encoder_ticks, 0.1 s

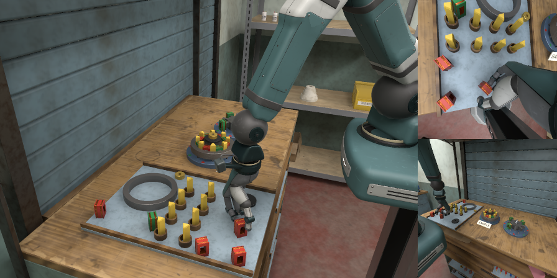R joints -35 31 126 23 81, 358 251 43, -42 44 -80, 55 -58 -60, 15, tips 16 26 123, 17 69 108, 6 43 75. Torso joints 656. Base. Camera 270 846 571, 25 -85 -46, -95 -30 3
1651,2400,3485,2307,2973,15,16,26,123,17,69,108,6,43,75,656,0,0,2048

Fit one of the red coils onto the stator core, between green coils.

1651,2400,3486,2307,2974,24,16,10,124,17,69,108,6,44,74,656,0,0,2048
